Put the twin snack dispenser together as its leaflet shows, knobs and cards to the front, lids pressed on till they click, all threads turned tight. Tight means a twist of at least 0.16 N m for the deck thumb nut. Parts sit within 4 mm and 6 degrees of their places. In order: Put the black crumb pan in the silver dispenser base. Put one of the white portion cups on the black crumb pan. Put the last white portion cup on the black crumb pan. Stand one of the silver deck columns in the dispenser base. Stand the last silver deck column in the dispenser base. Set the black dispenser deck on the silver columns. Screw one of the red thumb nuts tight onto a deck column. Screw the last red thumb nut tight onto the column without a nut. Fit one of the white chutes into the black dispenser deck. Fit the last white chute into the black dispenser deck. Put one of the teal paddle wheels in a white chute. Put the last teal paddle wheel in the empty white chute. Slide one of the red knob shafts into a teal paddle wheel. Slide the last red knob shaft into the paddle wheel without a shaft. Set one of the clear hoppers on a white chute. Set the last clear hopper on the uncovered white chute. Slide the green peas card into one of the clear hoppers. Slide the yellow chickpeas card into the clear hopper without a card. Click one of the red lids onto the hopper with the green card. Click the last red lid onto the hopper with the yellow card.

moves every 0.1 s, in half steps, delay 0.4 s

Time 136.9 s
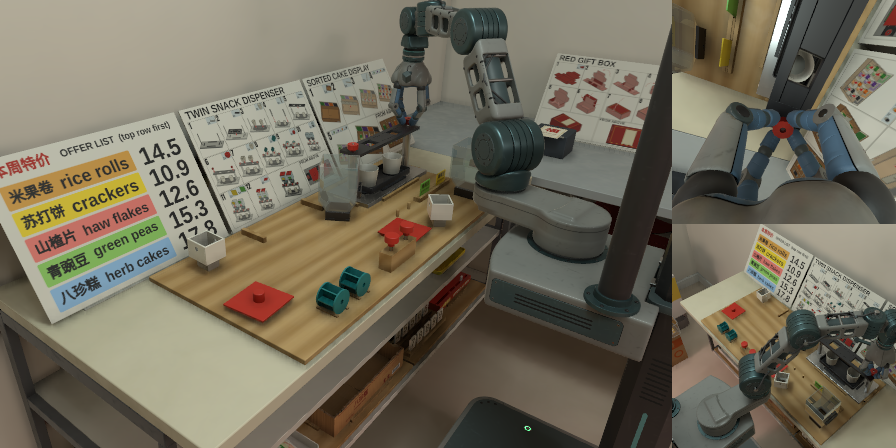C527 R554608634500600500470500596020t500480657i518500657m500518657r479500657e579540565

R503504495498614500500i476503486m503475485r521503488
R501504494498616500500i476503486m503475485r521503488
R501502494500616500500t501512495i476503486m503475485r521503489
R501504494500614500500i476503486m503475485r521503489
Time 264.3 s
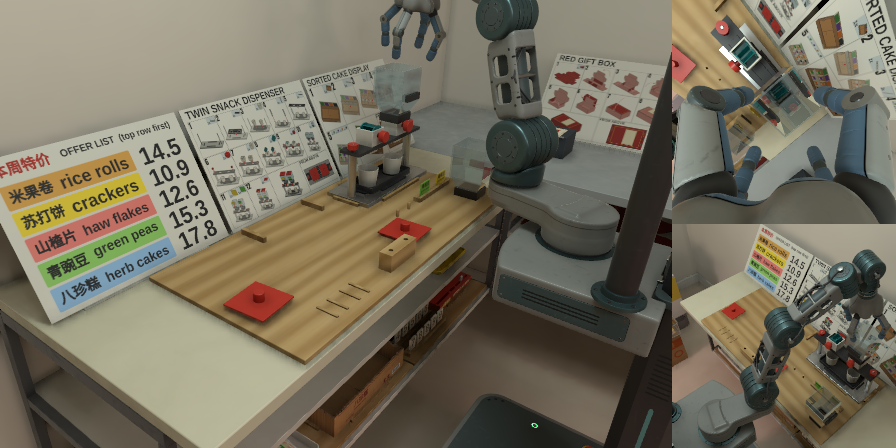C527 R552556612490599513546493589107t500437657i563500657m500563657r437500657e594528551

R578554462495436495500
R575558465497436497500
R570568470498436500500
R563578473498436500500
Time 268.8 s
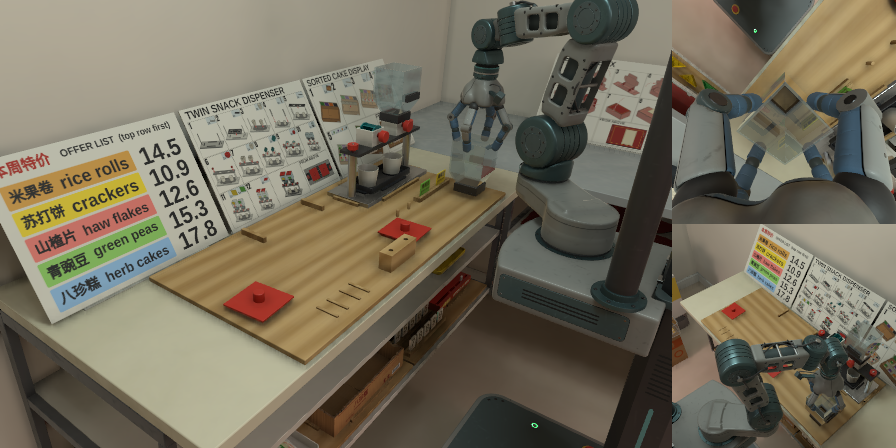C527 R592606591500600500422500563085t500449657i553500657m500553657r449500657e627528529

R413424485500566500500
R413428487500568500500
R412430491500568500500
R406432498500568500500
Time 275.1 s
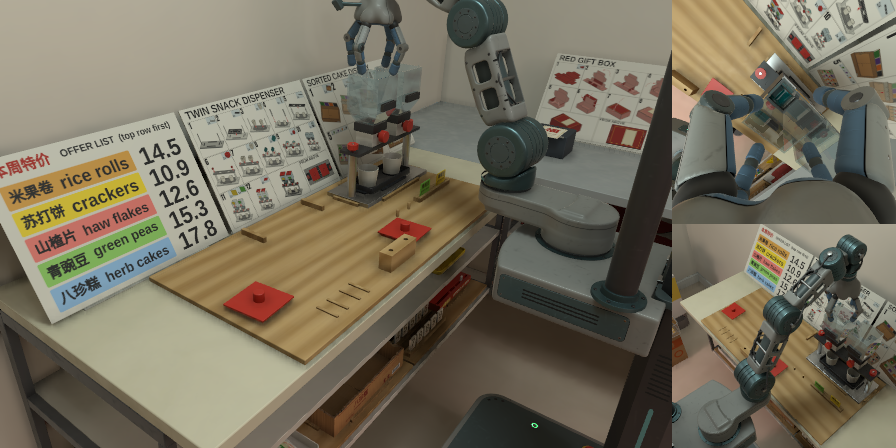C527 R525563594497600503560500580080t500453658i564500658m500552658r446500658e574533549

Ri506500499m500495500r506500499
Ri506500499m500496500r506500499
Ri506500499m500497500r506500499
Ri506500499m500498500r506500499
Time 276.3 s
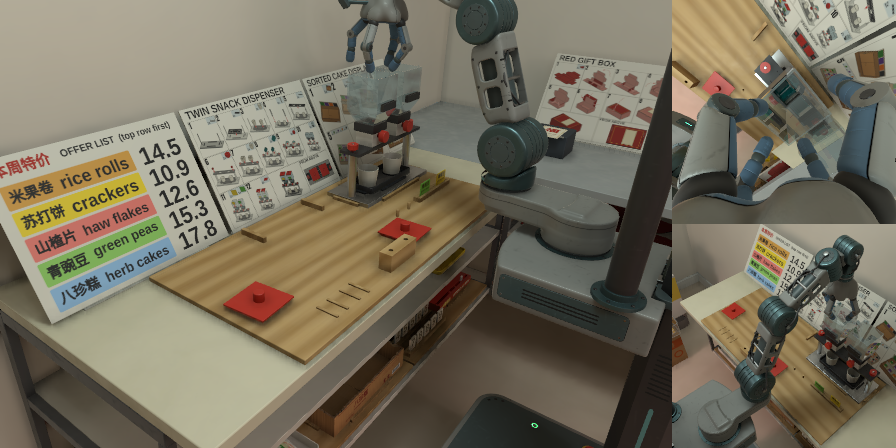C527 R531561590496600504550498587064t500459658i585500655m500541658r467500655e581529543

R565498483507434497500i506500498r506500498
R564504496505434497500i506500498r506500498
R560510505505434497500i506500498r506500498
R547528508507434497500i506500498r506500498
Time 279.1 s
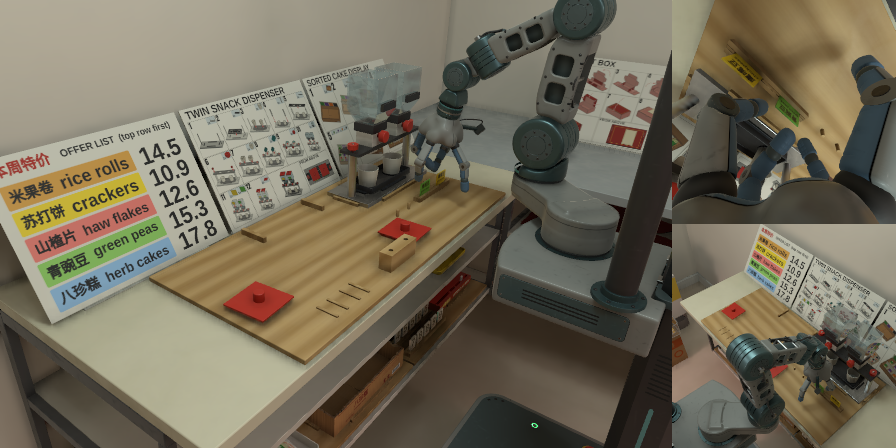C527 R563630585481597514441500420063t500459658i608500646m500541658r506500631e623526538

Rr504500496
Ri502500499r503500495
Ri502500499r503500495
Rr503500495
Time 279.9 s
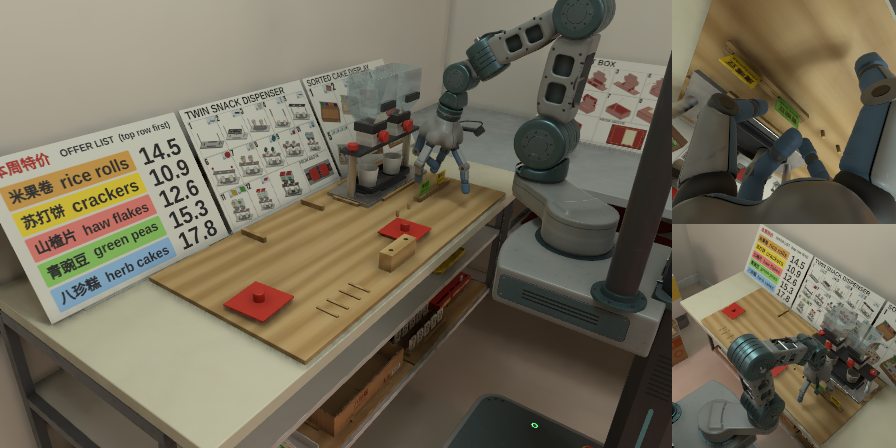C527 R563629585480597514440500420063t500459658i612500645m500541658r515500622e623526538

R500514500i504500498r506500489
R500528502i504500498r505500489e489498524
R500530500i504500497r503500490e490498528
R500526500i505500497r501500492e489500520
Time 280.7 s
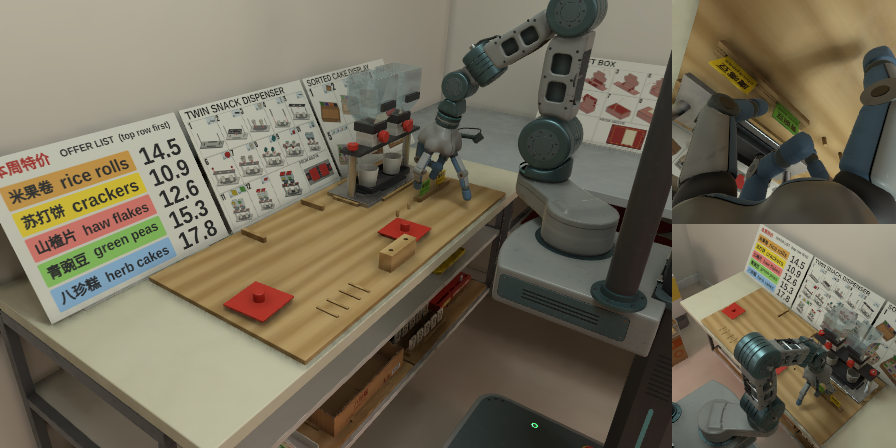C527 R563635585480597514440500420063t500459658i619500641m500541658r523500602e620526543

Rt500511499m500492500
hold
Rm500492500
Rt500503500m500494500
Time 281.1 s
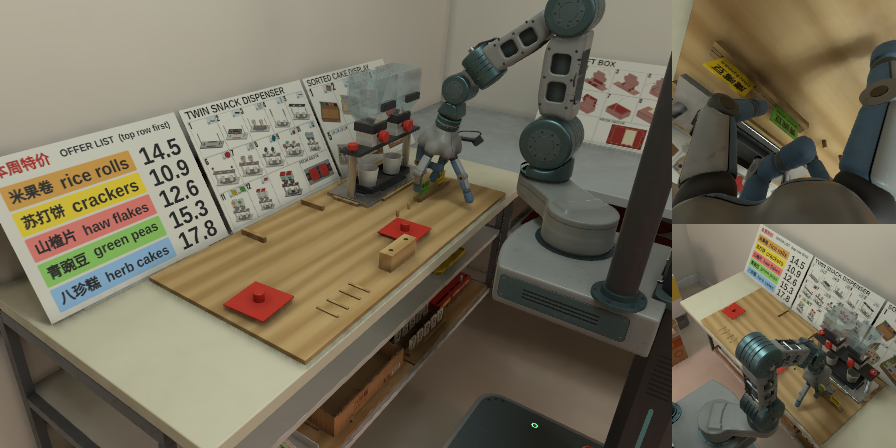C527 R563636585480597515440500420063t500459658i625500636m500541658r523500599e620526543

Rm500492499
Rt500503501m500490499
Rt500505500m500490498
Rt500507499m500488497
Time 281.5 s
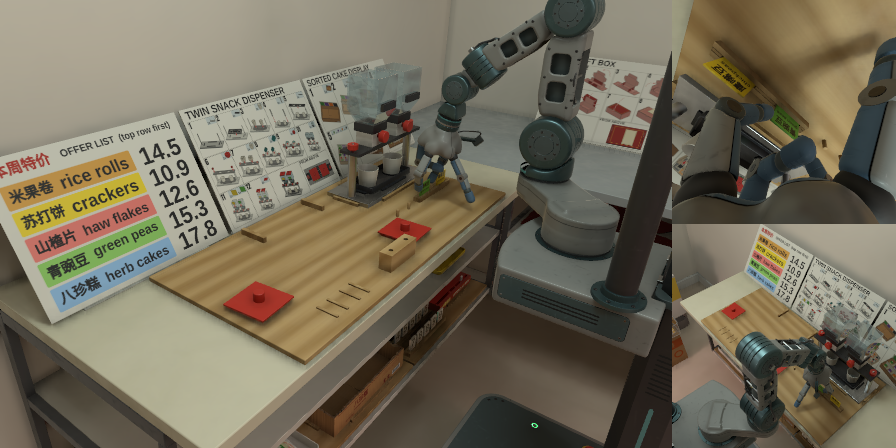C527 R563636585480597514440500420047t500468657i627500635m500535658r523500599e620526543

Rt500508497m500487495
Rt500510496
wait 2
R500480500
R500456502e534500493
R500432502502500502500e551500491
R499416504503500505500e557502482
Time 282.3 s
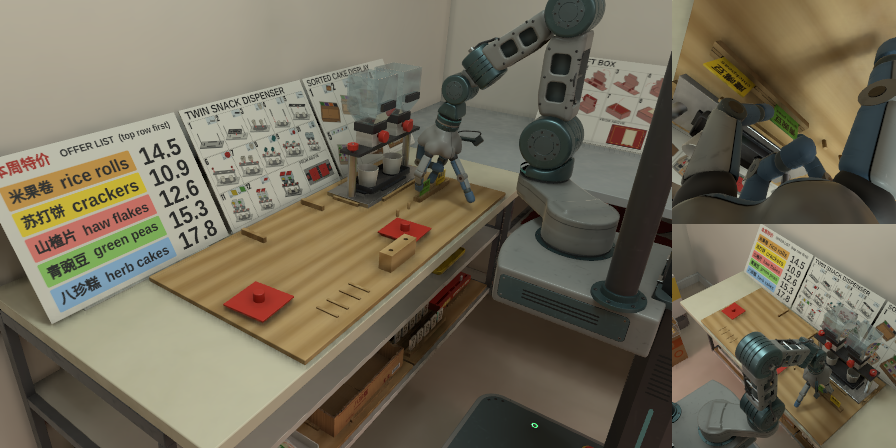C527 R563636585480597515440500420045t500469658i627500635m500533659r523500599e620526543

R496396507505500507500
R495382513506502510500
R493376525508502512500
R490376537510502512500
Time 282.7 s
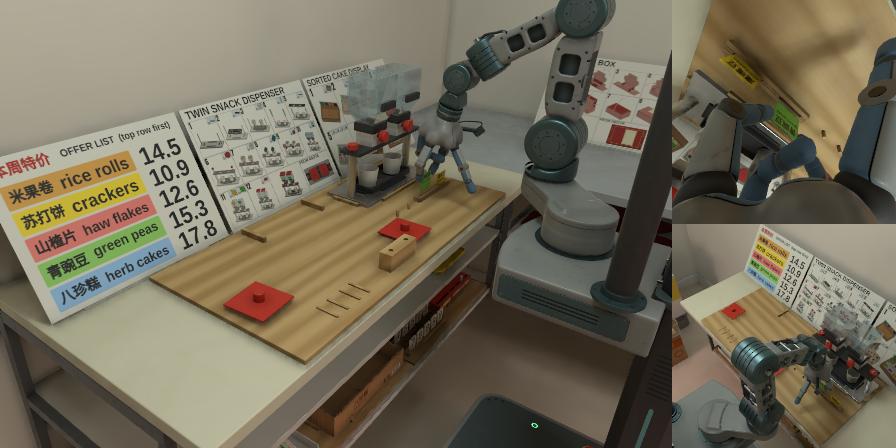C527 R563625585479597515440500420045t500469658i627500636m500533659r523500599e630526540

R485384550510502510500
R483392560508502510500
R482408566508500510500
R482424564506500510500
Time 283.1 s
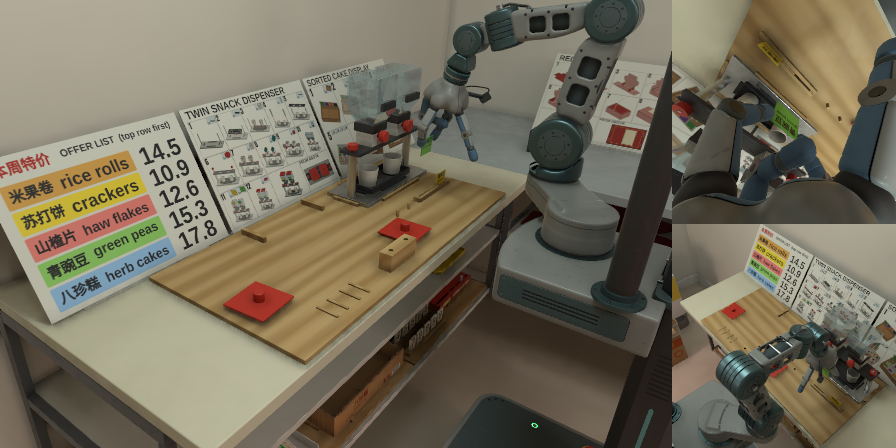C527 R561600589472594521439500421045t500469658i627500636m500533659r523500599e638527535

R483448551
R485468540
R491486523
hold
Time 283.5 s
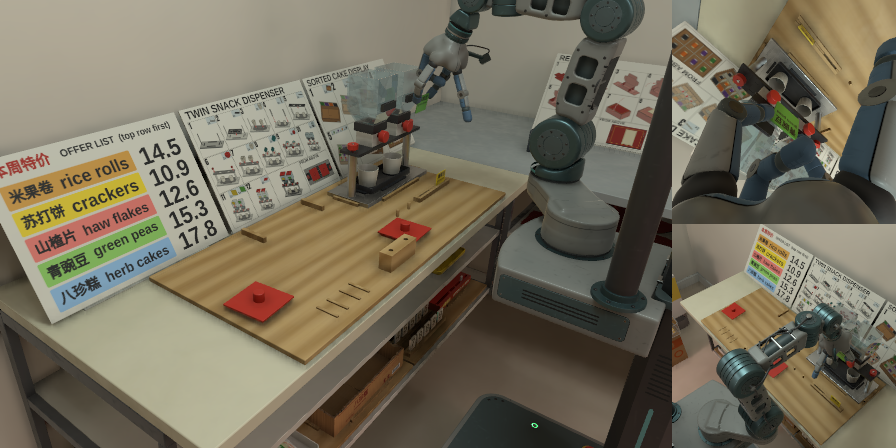C527 R558578602466590526439500421045t500469658i627500636m500533659r523500599e633526538

hold
hold
R498500502502500500500
hold
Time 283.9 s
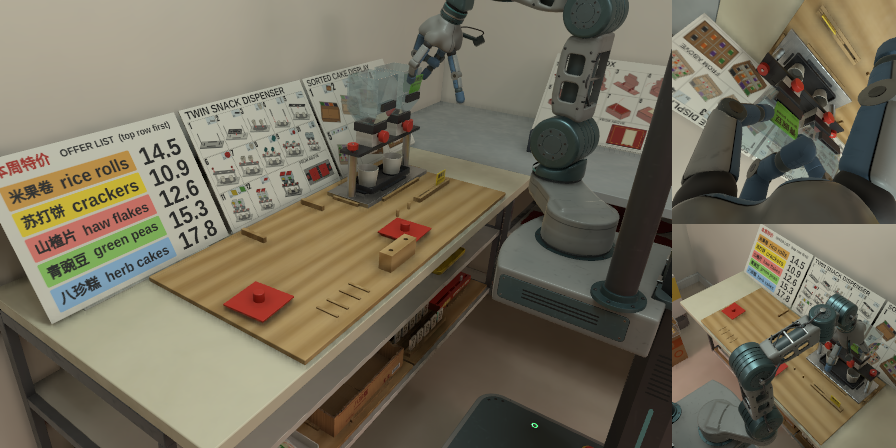C527 R556573609465590527439499421045t500469658i627500636m500533659r523500599e630526542

hold
hold
hold
hold
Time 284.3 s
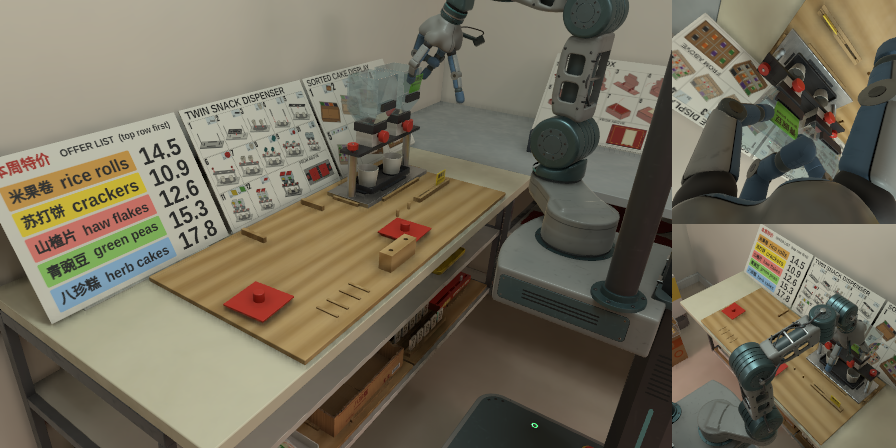C527 R556572609464589528439500421045t500469658i627500636m500533659r523500599e630526541

R500502498500500502500
R500504498
R500506500
R500506502
R500506502
R500506502
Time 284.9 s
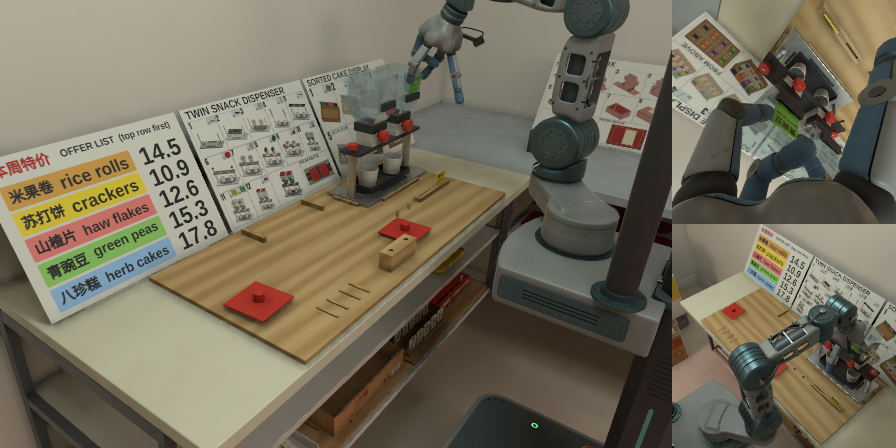C527 R555573608464589528439499421045t500469658i627500636m500533659r523500599e630526541

R498506502
R498506500
R500508500
hold
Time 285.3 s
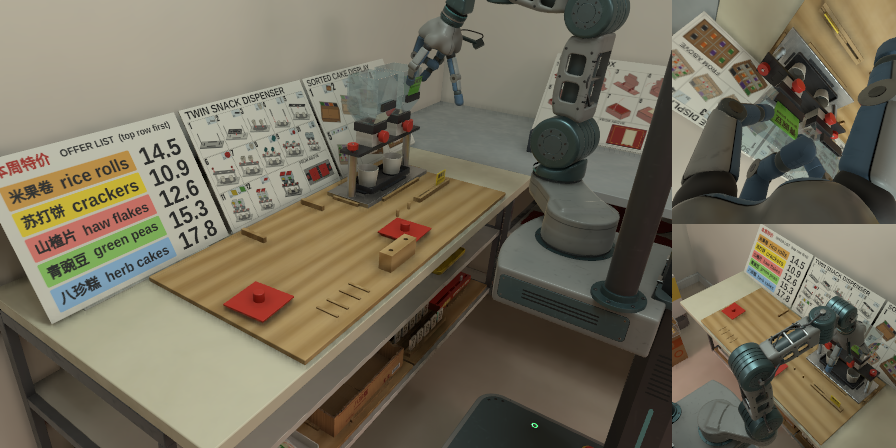C527 R555574609464589527439499421045t500469658i627500636m500533659r523500599e630526541

R500502500
hold
hold
Rt500487500m500508500
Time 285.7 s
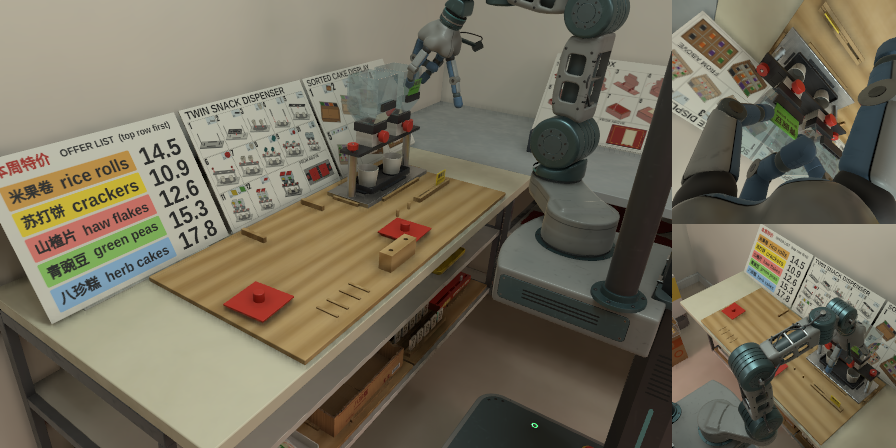C527 R555576609464589527439499421045t500469658i627500636m500533659r523500599e630526541

Rt500489498
Rt500490498m500507499
Rt500493499m500506499
Rt500498501m500502500
Rt500501501m500501500
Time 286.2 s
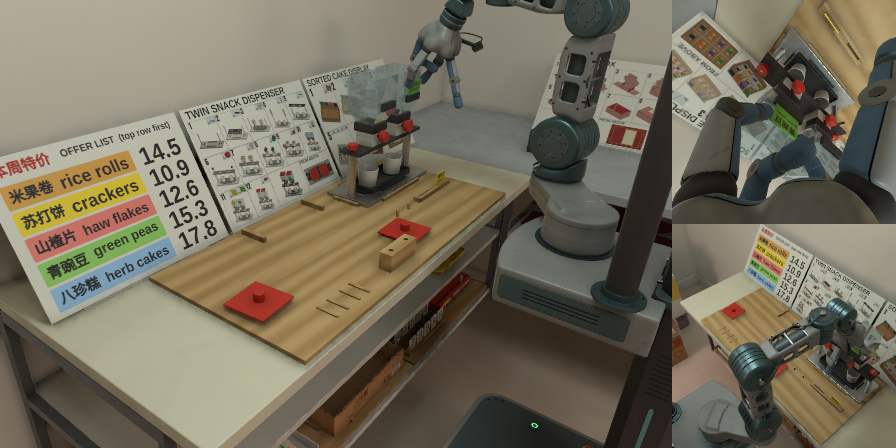C527 R555576609464589527439499421057t500461657i627500636m500537658r523500599e630526541

Rt500503501
hold
hold
hold
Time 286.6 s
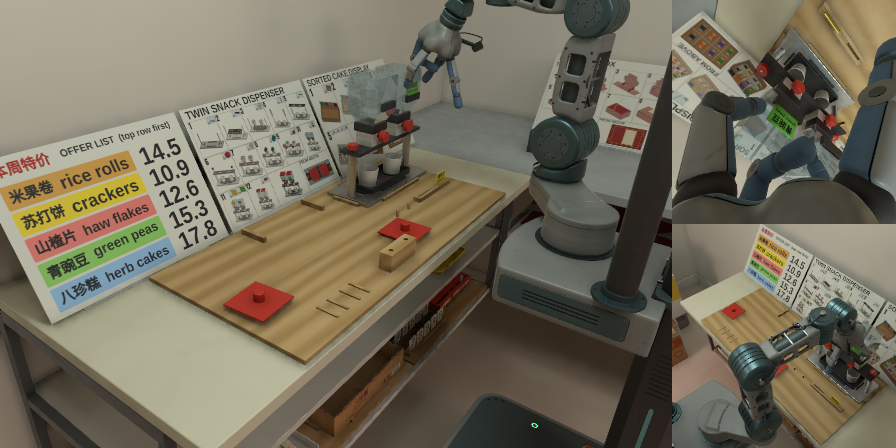C527 R555576609464589527439499421066t500457657i627500636m500542658r523500599e630526541

R516508491
R534522483498500498500
R547550482495500495500
R548580486494498490500
R547604490490498488500
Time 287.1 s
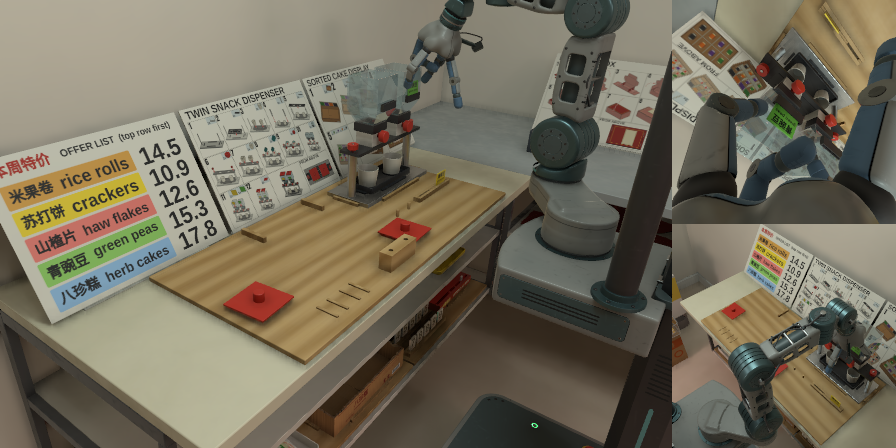C527 R556576608464589527439499421064t500459658i627500636m500541658r523500599e631526540

R547614490489498485500e508498512
R545620491489498485500
R540620494491498486500
R528612496492498488500
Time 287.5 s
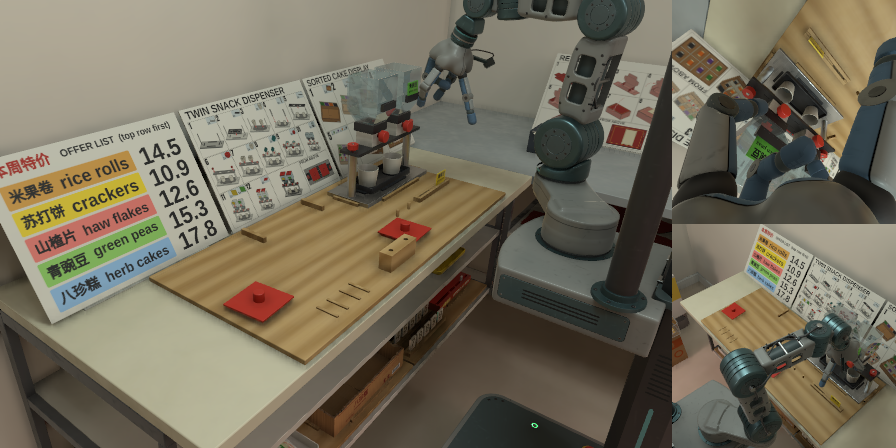C527 R566592605469592523439499421064t500459658i627500636m500541658r523500599e636526537

R519598498494500490500
R513574499497500493500
R505552497498500498500
R500526498
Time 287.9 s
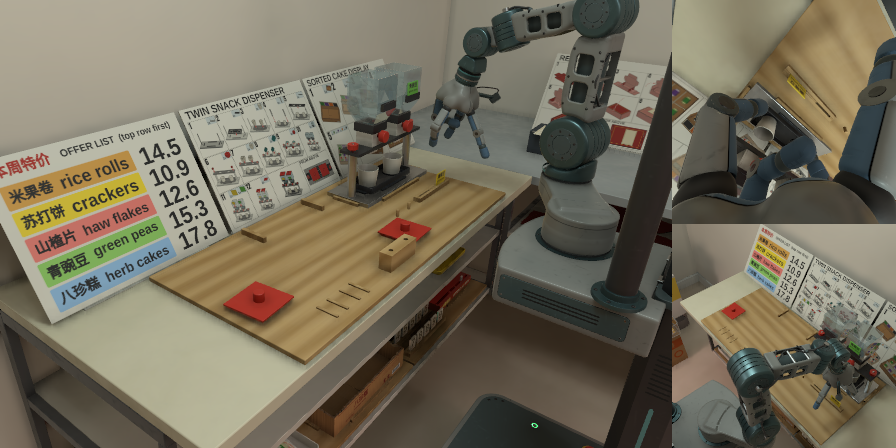C527 R574617603478596516441500420064t500459658i626500636m500541658r523500599e633526544

R500508500
hold
hold
hold
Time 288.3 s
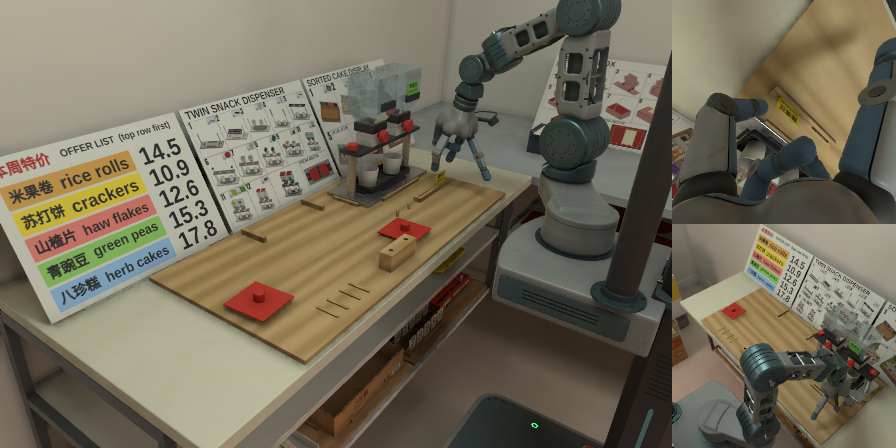C527 R576630603480597514441500420064t500459658i627500636m500541658r523500599e628526549

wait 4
R500514500
R498528500
R498532500
R500526500
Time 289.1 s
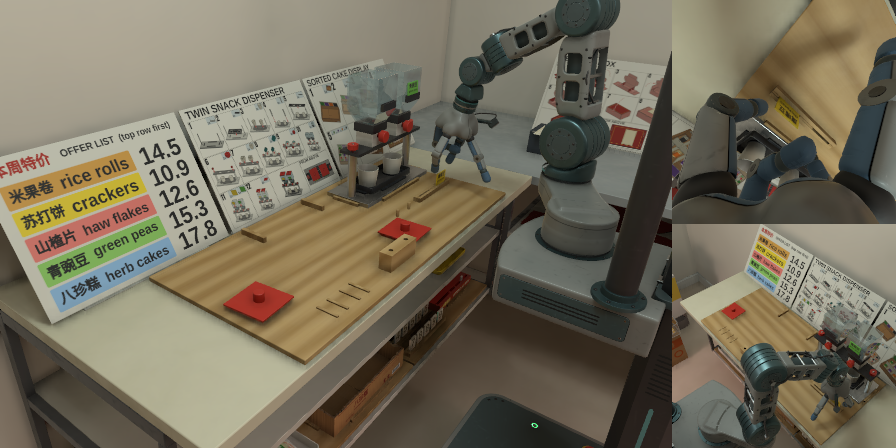C527 R576629603480597514441500420064t500459658i627500636m500541658r523500599e628526549

R500514500
hold
hold
hold
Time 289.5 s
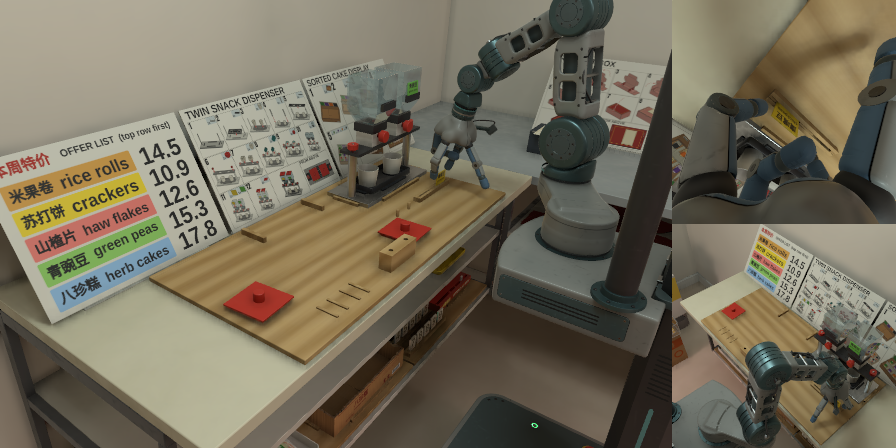C527 R576635603480597514441500420064t500459658i627500636m500541658r523500599e626527551

Rt500511500m500491500
hold
Rm500491500
hold
Rt500503500m500492499
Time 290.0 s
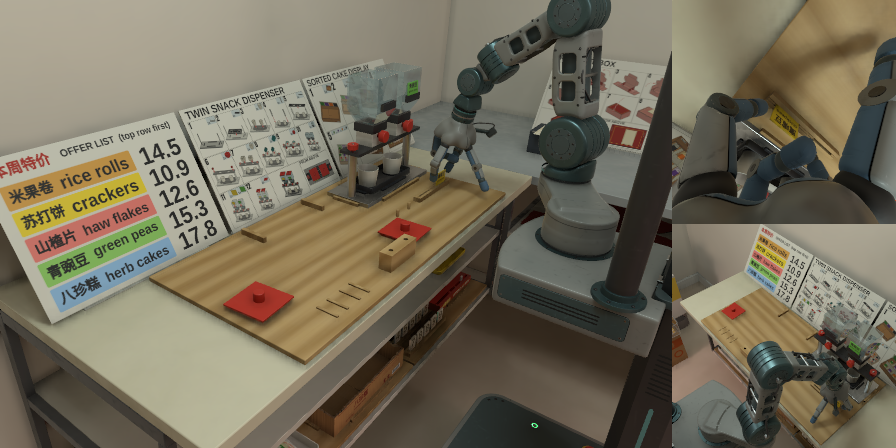C527 R576636603480597514441500420063t500459658i627500636m500541658r523500599e625527552

Rt500504499m500489497
Rt500505498m500487496
Rt500507497m500486495
Rt500508496
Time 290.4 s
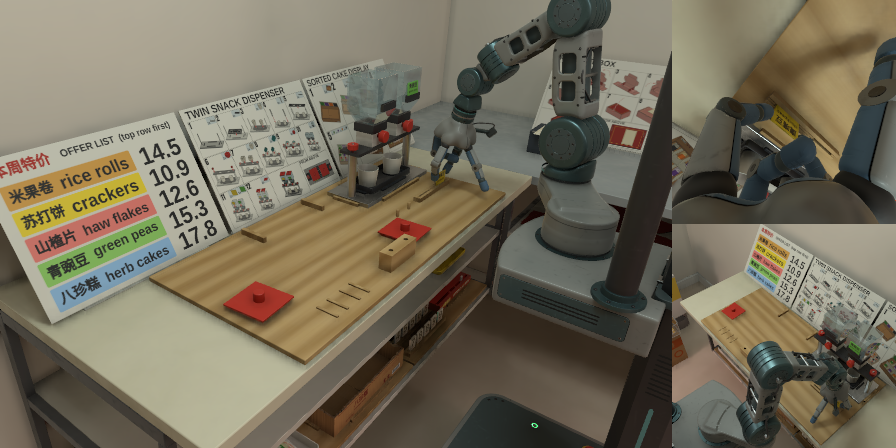C527 R576636603480597514441500420047t500468658i627500636m500534659r523500599e626527552

Rt500510496
hold
hold
R500480500
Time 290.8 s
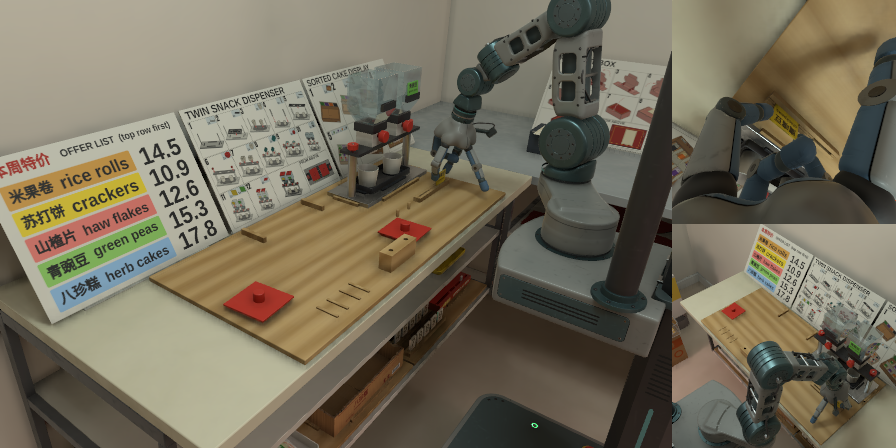C527 R576636603480597514441500420045t500468658i627500636m500532658r523500599e626527552

R498458498
R495436497502500500500
R485422493503500503500
R470410485505500505500
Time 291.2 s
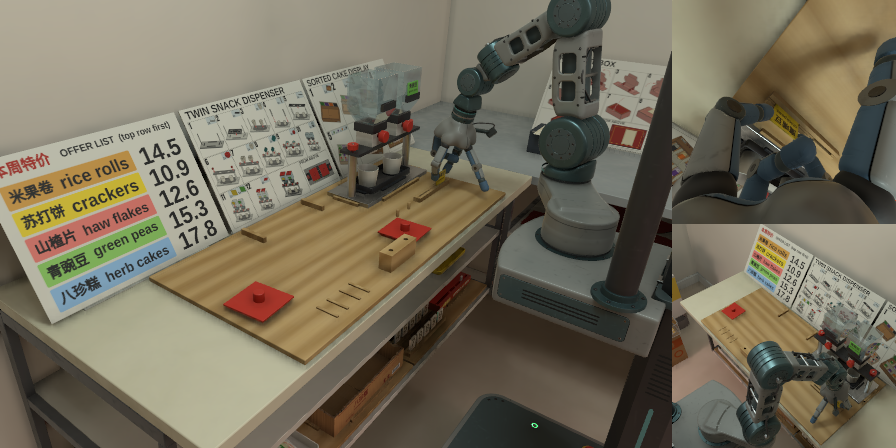C527 R576634603480597514441500420045t500468657i627500636m500532658r523500599e626527551

R458400478504500509500
R446398474506500510500
R439402470506498510500
R432406467506498510500
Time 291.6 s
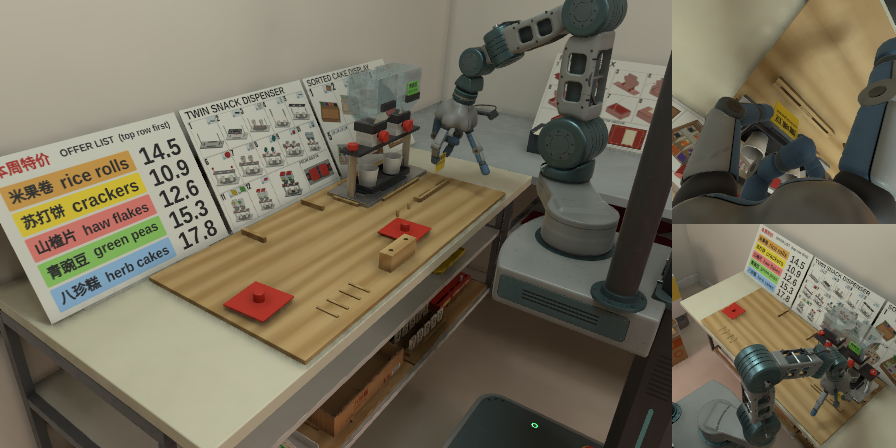C527 R573618601478596517440501420045t500468657i627500636m500532658r523500599e632526543

R428408466506500510500
R426412465506500510500
R426416463506500510500e482500506
R433426467507500508500
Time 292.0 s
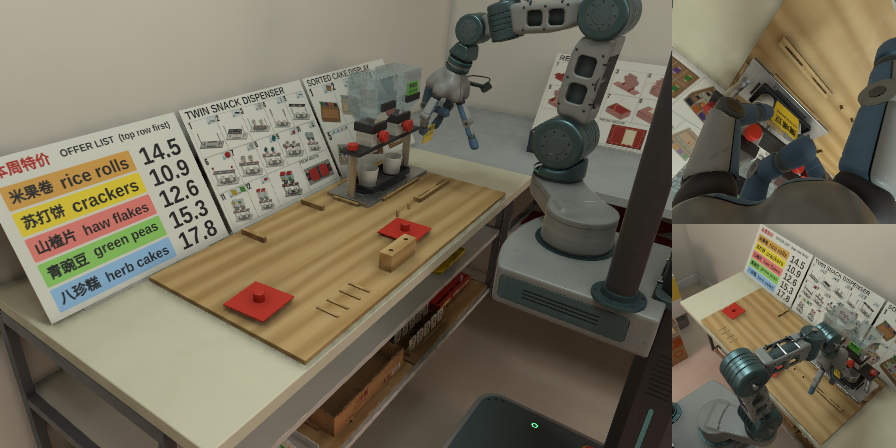C527 R560597595471593521441500419045t500468657i627500636m500532658r523500599e635527537

R442438473505500505500
R453456480
R464474486500500502500
R481488494
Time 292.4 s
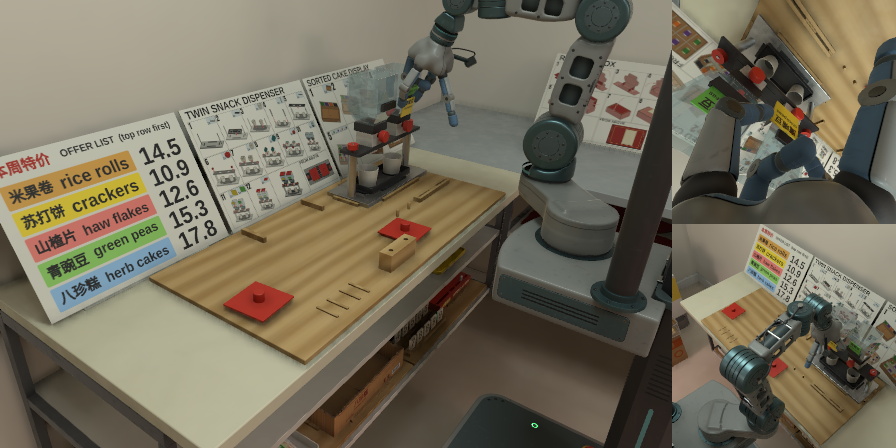C527 R545579588465590526440500420045t500468657i627500636m500532658r523500599e631527537

hold
hold
R500500500
hold
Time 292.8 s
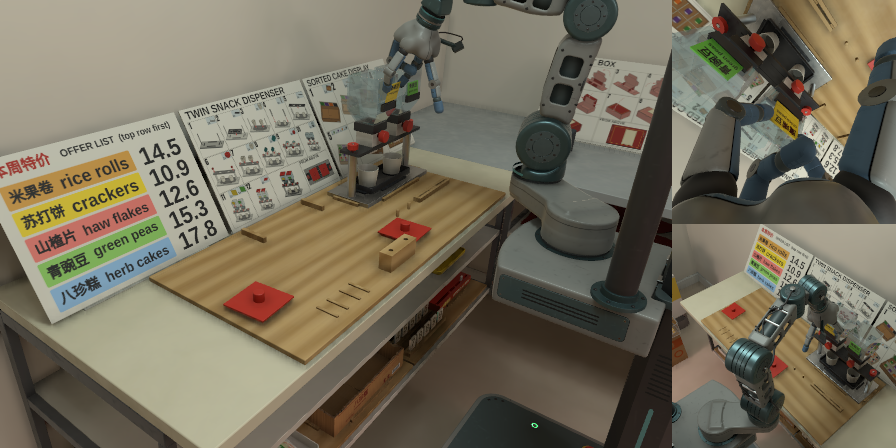C527 R538572585464590526440499420045t500468657i627500636m500532658r523500599e625526538

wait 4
R500502500
R502504502
R502506502
R500506502
R498506502
R498506502
R500506502
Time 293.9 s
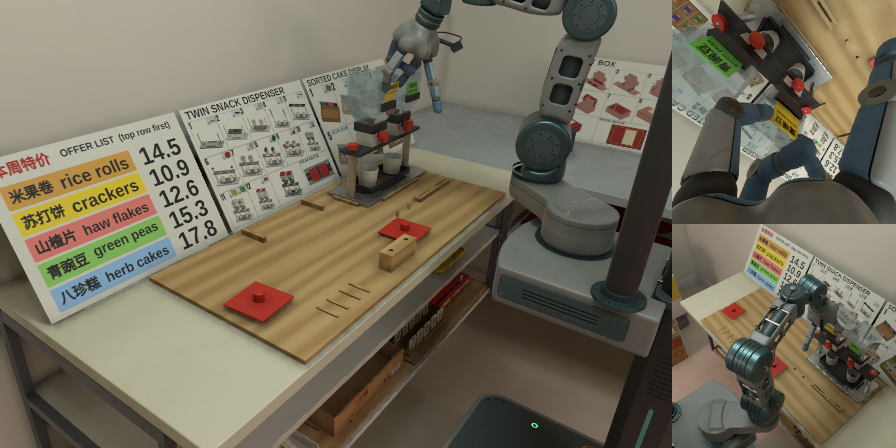C527 R538573585464590526441499420045t500468657i627500636m500532658r523500599e625526538

R500506502
R500506500
R500506500
R500504500
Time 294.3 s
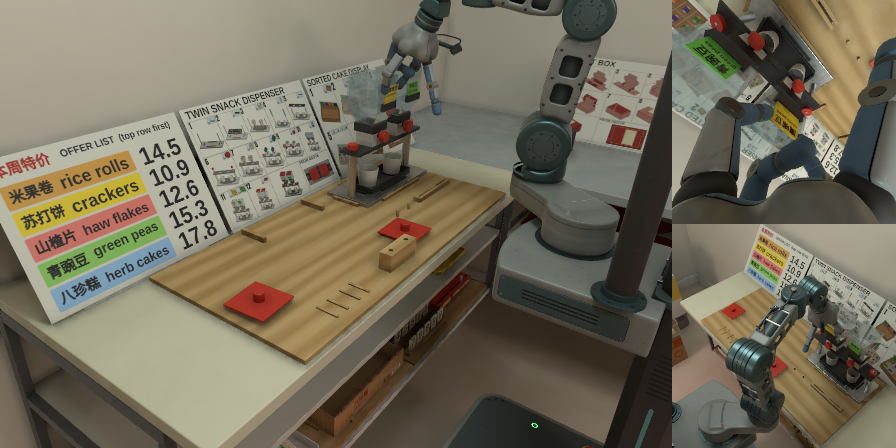C527 R537574585464590526441499420045t500468657i627500636m500532658r523500599e625526538

hold
hold
hold
Rt500486500m500508500
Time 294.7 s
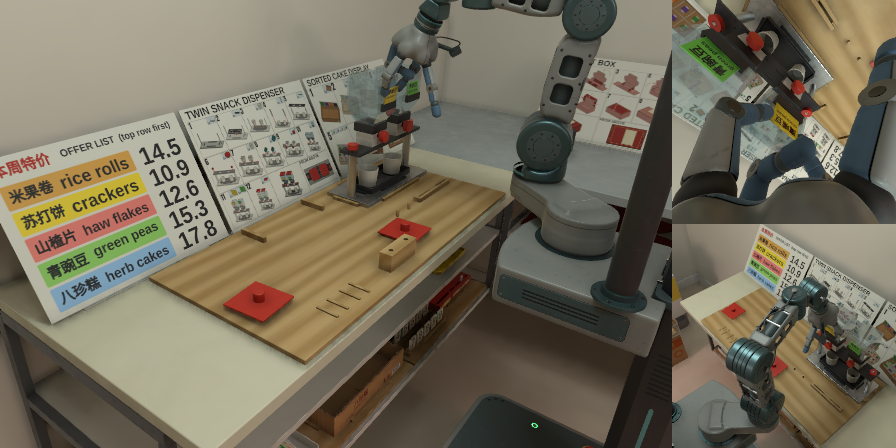C527 R537576585464590526441499420045t500468657i627500636m500532658r523500599e625526538

Rt500487499
Rt500488498m500507499
Rt500495500m500506500
Rt500501501m500503500
Rt500503502m500501500
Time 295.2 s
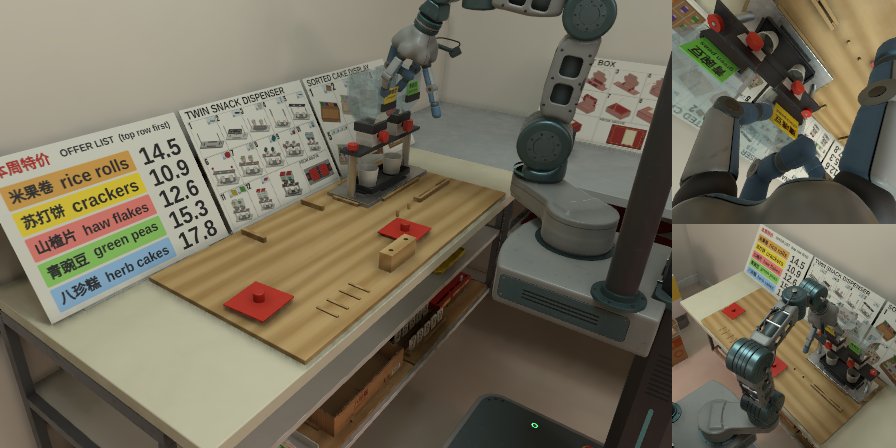C527 R537576585464590526441499420057t500460657i627500636m500536658r523500599e625526538

Rt500504501
hold
hold
hold
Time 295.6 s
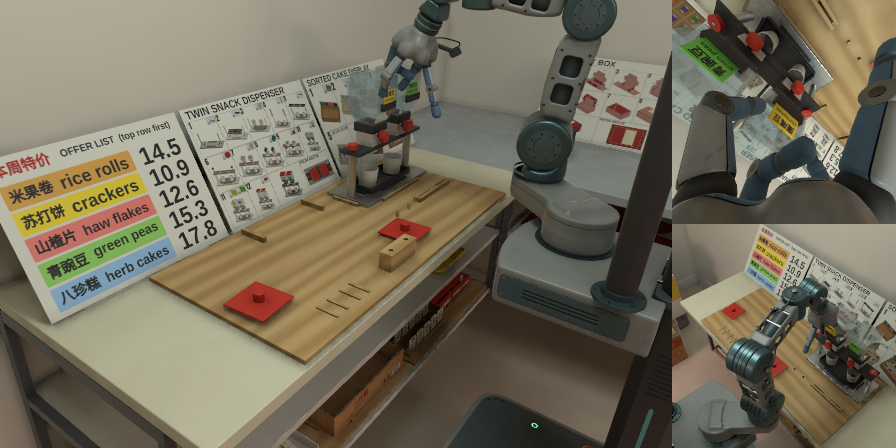C527 R537576585464590526441499420065t500457657i627500636m500541658r523500599e625526538

R517492487t500512500i455500522m500487500r458500555
R535488473r450500559
R539498453498496500500t500512499m500488499r452500548
R534522438495492495500t500505499i479500504
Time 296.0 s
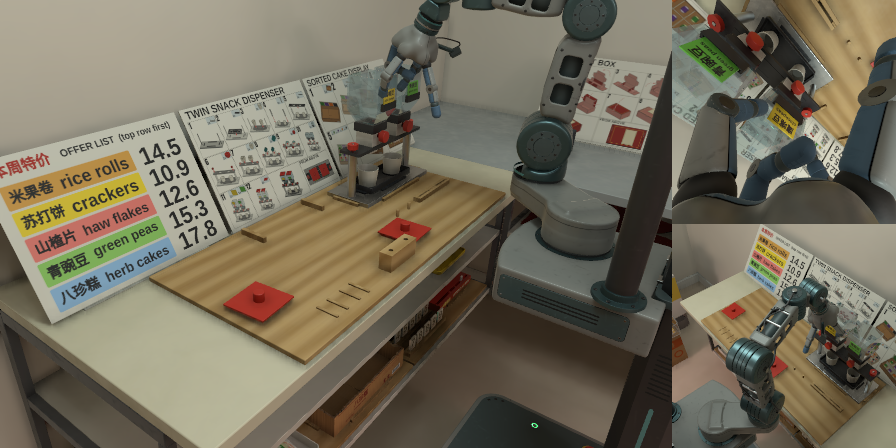C527 R537576585464590526441499420063t500459658i627500636m500541658r523500599e625526538

R518554426494484489500t500502500i485500501
R506580417494476482500i487500500m500499500
R496594415490472479500i488500500
R496596415488468479500i488500500
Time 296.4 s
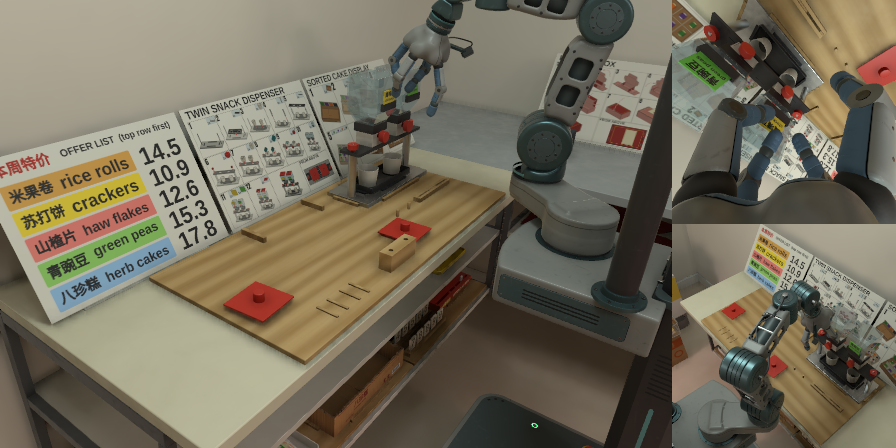C527 R544576576464590524443499418037t500472657i583500657m500528657r477500656e634528536

R496596415483466482500i488500500
R496596415481466484500i488500500
R496598417481466486500i488500500
R495598421482468488500i488500500
